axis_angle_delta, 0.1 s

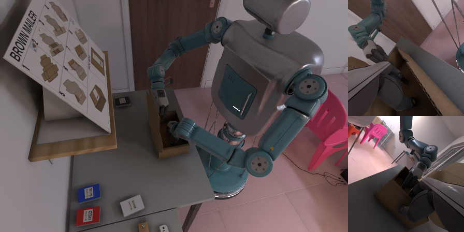R 429 -145 44, 13 23 -96, 20 94 26, 0, tips 16 36 123, 17 54 123, 6 46 62. L 445 -20 18, 16 -4 -99, 21 98 0, 26, tips 16 -18 124, 15 -75 125, 6 -44 74. Base. Camera 776 473 822, -38 -56 -73, -87 48 9

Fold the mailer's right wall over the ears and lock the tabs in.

right position: 0.1 0.0 0.3; rotation: 0.98 -0.21 0.00 8.5; thumb: 0.5 3.4 -1.8; index: 0.6 -2.7 -1.6; middle: 0.0 -0.1 0.0
left position: -0.1 0.2 -0.9; rotation: -0.07 0.97 0.24 0.4; gripper: 2.8; thumb: 0.1 0.0 0.0; index: 0.0 -0.2 0.1; middle: 0.0 0.0 -0.1
base: 0.0 0.0 0.0
